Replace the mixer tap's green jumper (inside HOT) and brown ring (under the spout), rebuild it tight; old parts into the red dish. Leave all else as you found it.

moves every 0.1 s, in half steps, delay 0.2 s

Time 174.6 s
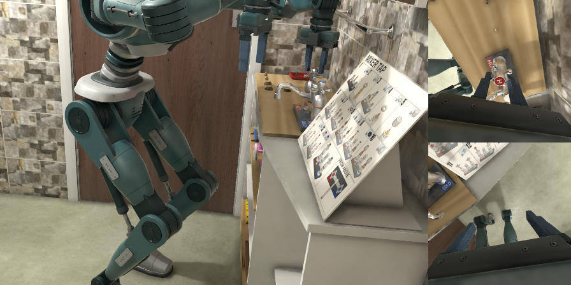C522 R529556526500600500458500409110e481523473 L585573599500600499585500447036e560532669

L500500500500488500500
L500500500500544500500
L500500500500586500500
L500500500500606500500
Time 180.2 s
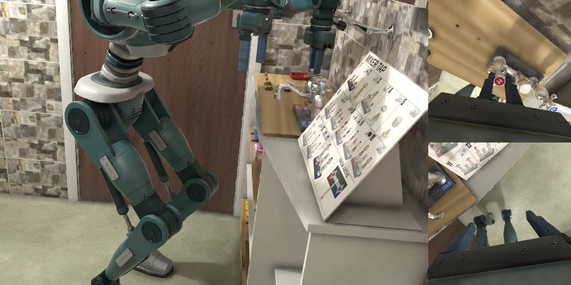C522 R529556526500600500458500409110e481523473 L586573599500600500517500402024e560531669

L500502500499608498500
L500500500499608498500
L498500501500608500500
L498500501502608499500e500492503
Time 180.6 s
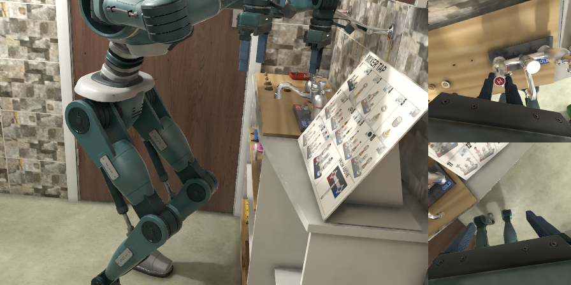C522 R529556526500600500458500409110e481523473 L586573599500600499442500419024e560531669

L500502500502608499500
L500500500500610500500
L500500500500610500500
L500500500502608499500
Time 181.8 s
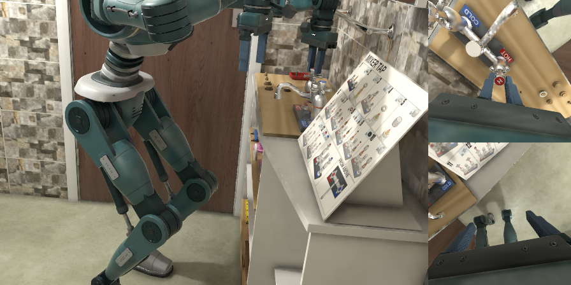C522 R529556526500600500458500409110e481523473 L585573599500600500449500586024e560530669

L500500500500454500515
L500500500500410500512e500494503
L500500500500392500500
L500500500500392500500
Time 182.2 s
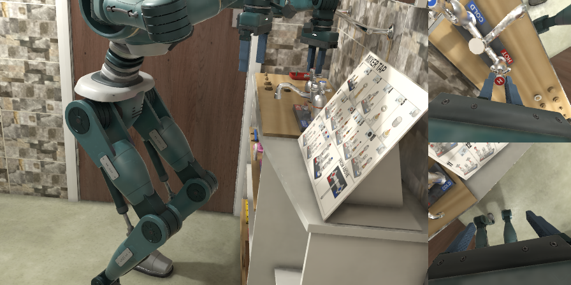C522 R529556526500600500458500409110e481523473 L585573599500600500432500573028e560530669

L500500500500392500500
L500500500500392500500
L500500500500390500500
L500500500500392500500e500498500
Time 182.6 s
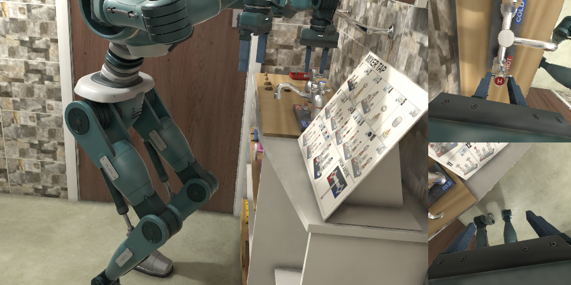C522 R529556526500600500458500409110e481523473 L585573599500600500400500502036e560530669

L500500500500392500500
L500500500498392501500
L500502500498390501500
L500502500500392500500e500500500
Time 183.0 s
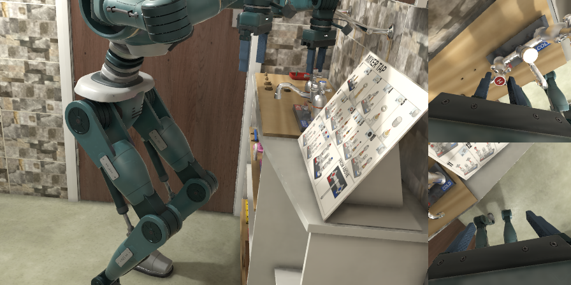C522 R529556526500600500458500409110e481523473 L585573599500600500429500429036e560530669

L500500500500392500500
L500498500500392500500
L500500500500390500500
L500500500500390500500e500500500
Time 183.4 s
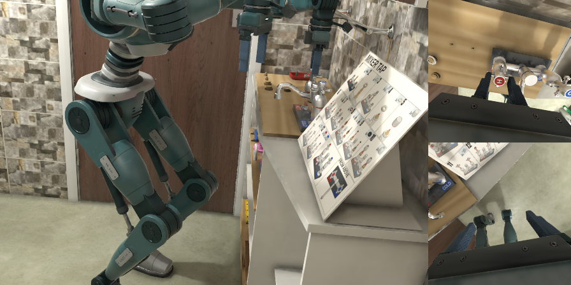C522 R529556526500600500458500409110e481523473 L585573599500600500501500400036e560531669

L500500500500390500500
L500500500500390500500
L500500500498390501500e500500500
L500500500498400501478
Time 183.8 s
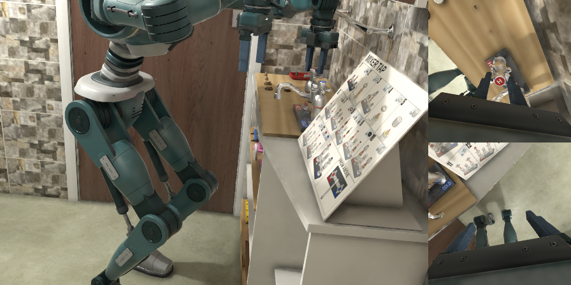C522 R529556526500600500458500409110e481523473 L585573599500600500573500432036e560531668

L500500500500438500500
L500500500502486499500
L500500500500544500500
L500500500499586498500
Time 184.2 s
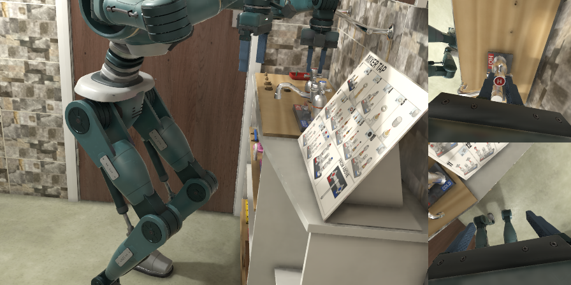C522 R529556526500600500458500409110e481523473 L585573599500600500598500483025e560532668

L500500500499604498500
L500500500500608500500e500494503
L500500500502610499500
L500500500502608499500
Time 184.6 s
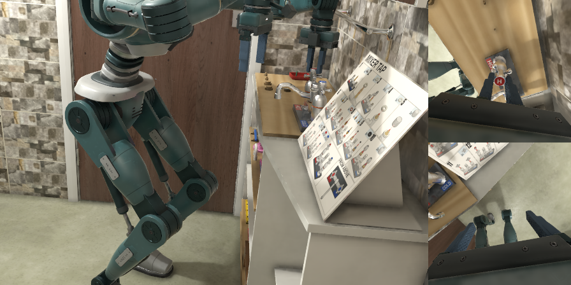C522 R529556526500600500458500409110e481523473 L585573599500600500570500429024e560532669

L500500500500608500500
L500500500500610500500e500492503
L500500500500610500500
L500500500500610500500
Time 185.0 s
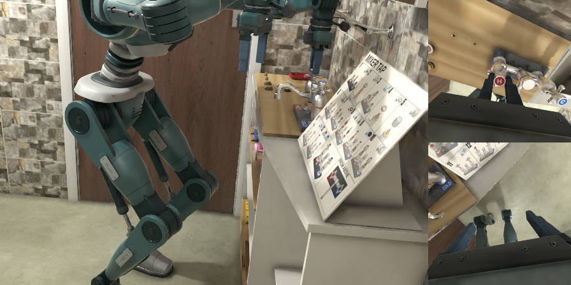C522 R529556526500600500458500409110e481523473 L585573599500600500498500400024e560531669

L500500500500608500500
L500500500502608499500
L500500500502608499500
L500500500500608500500e500494500
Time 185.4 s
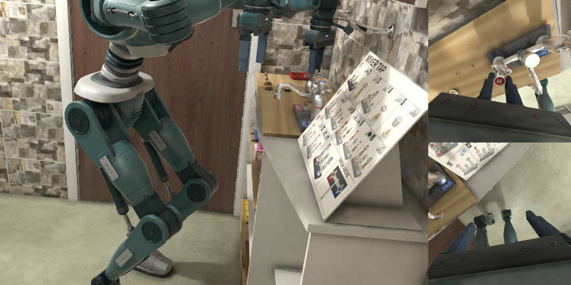C522 R529556526500600500458500409110e481523473 L585573599500600500427500432024e560531669

L500500500500608500500
L500500500500608500500
L500500500500608500500
L500500500502608499500
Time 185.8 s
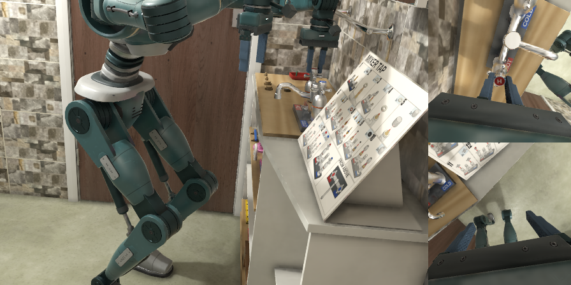C522 R529556526500600500458500409110e481523473 L585573599500600500400500505024e560530669

L500500500502608499500e500492503
L500500500500602500500
L500500500500564500500
L500500500499524498500
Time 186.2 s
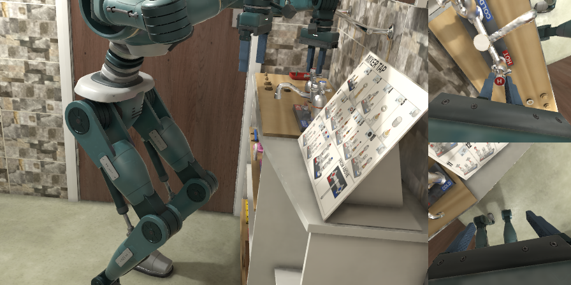C522 R529556526500600500458500409110e481523473 L585573599500600500434500575024e560530669

hold
hold
L500500500500454500514
L500500500500410500512
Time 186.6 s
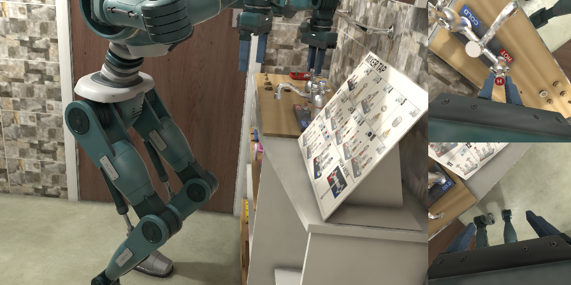C522 R529556526500600500458500409110e481523473 L585573599500600500450500586024e560529669

L500500500500392500500
L500500500500392500500e498500504
L500500500500390500500
L500500500500392500500
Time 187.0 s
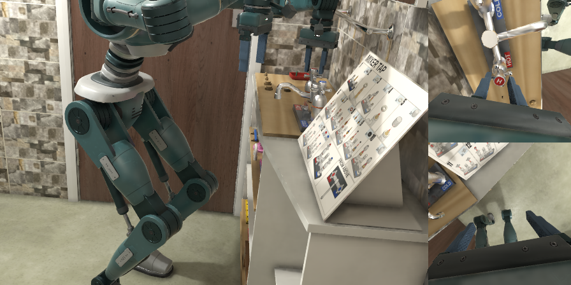C522 R529556526500600500458500409110e481523473 L585573599500600500409500541036e560530669

L500500500498392501500
L500500500498390501500e500496503
L501500502500392500500
L500500500500390500500
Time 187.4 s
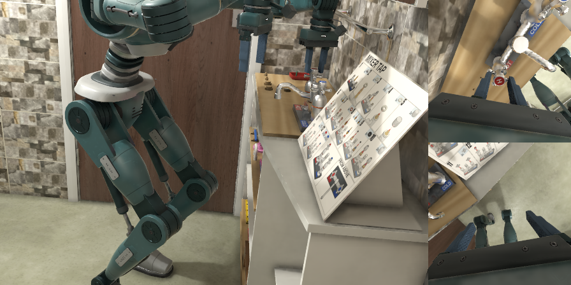C522 R529556526500600500458500409110e481523473 L585573599500600500407499463036e560531669

L500500500500390500500
L500500500500390500500
L500500500500392500500
L500500500500392500500e500498500
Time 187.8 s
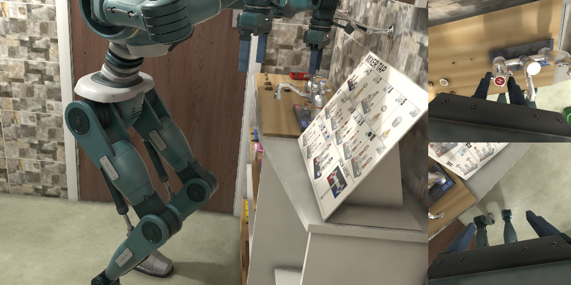C522 R529556526500600500458500409110e481523473 L585573599500600500463500407036e560531669

L500500500500392500500
L500500500498392501500
L500502500498392501500
L500500500500390500500e500498500
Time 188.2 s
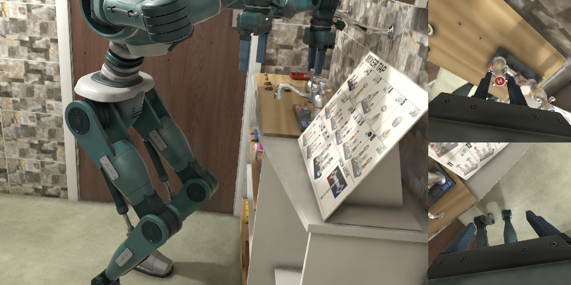C522 R529556526500600500458500409110e481523473 L585574599500600500550500413036e560531669

L500500500500392500500
L500500500500400500478
L500500500500438500500
L500500500500486500500
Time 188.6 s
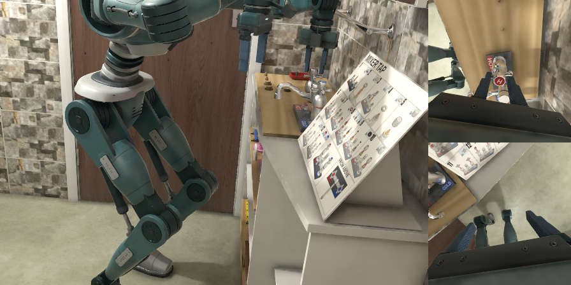C522 R529556526500600500458500409110e481523473 L585573599500600500594500465034e560531669

L500500500500538500500
L500500500500578500500
L500500500500596500500
L500500500500598500500e502492499
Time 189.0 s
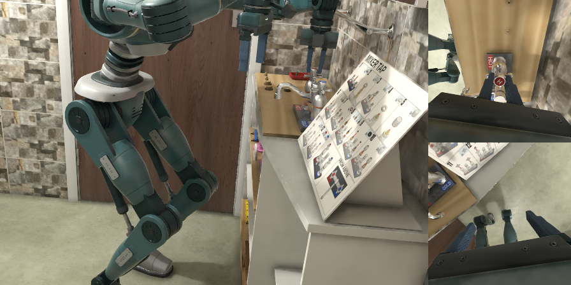C522 R529556526500600500458500409110e481523473 L585574599500600500593500463025e560532669

L500500500500598500500
L500500500500600500500
L500500500500600500500
L500500500500598500500
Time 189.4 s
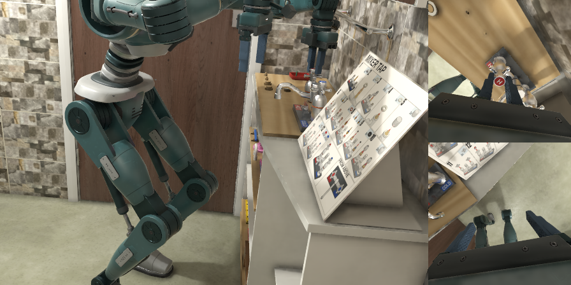C522 R529556526500600500458500409110e481523473 L586574599500600500537500407025e560531669

L500500500499600498500e500492503
L500500500499598498500
L498500501500598500500
L498500501500598500500
